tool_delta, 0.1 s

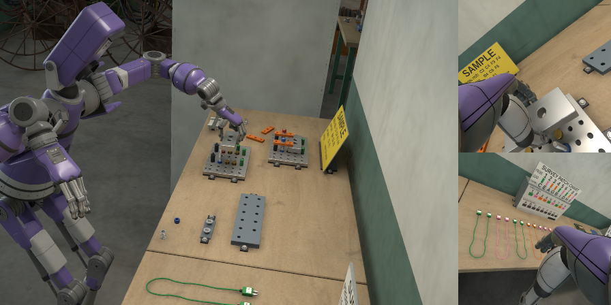R -332 636 876, 0 100 0, 76 0 -65, 96, tips 15 -12 123, 21 106 124, 4 106 125, -13 107 122. L 64 820 1599, 0 100 0, -99 0 15, 49, tips 15 -13 124, 24 -77 125, 6 -77 125, -10 -43 55. Base. Camera 954, 3 48 88, 100 -7 0

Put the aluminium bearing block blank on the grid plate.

R500500500t500500500 L467488515500499500485t503463490i499519496m499519494r500501501 B500500500
